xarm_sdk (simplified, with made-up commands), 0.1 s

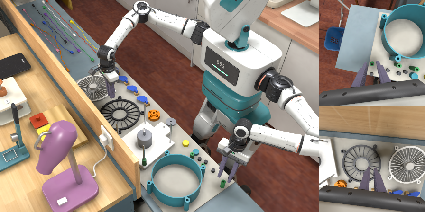R 511 -360 117, 0 0 -100, -5 -100 0, 14. L 356 310 84, 23 8 -97, 34 -94 0, 34. Base. Camera 1010 739 1272, -41 -56 -72, -81 58 1
right.set_servo_cartesian([511.0, -359.9, 116.7, 179.9, -0.1, -3.0])
right.set_gripper_position(90)
left.set_servo_cartesian([355.9, 310.3, 84.5, 179.9, -14.2, 19.9])
left.set_gripper_position(225)
base.move(0.0, 0.0, 0.0)

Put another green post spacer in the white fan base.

left.set_servo_cartesian([356.1, 310.7, 81.1, 180.0, -14.2, 19.9])
base.move(-0.2, 0.0, 0.0)
